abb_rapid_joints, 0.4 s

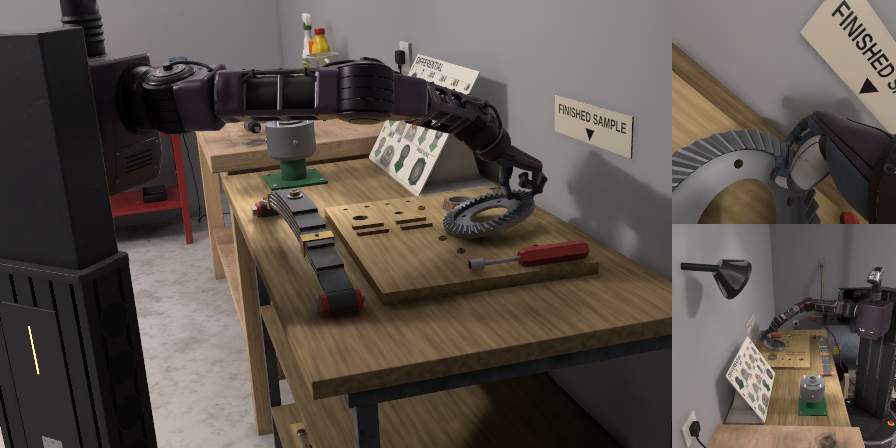R joints 103 80 -124 71 61 -43 60, 464 -622 69, 4 -6 -100, 63 -77 7, 6, tips 15 29 91, 14 58 91, 5 38 53, -9 36 47, -18 35 43. Torso joints 641. Base. Camera -964 -1030 514, 83 47 -31, 47 -88 -7
MoveAbsJ [103.0,80.5,-123.8,71.0,61.5,-43.3,60.3], vmax, fine, tool0;
g_MoveTo 5.9;
Set_thumb [15.4,29.2,91.1];
Set_index [14.2,57.5,91.5];
Set_middle [5.5,37.8,53.0];
Set_ring [-8.9,35.9,47.1];
Set_little [-18.3,34.8,42.7];
Set_torso [640.9];
Set_base [0.0,0.0,0.0];

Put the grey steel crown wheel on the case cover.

MoveAbsJ [105.8,90.2,-120.5,90.6,31.0,-49.8,80.8], vmax, fine, tool0;
g_MoveTo 0.0;
Set_thumb [19.2,55.0,68.7];
Set_index [21.2,29.0,70.0];
Set_middle [5.5,37.8,52.9];
Set_ring [-8.6,35.8,46.8];
Set_little [-18.0,34.8,42.7];
Set_base [0.1,0.1,0.0];
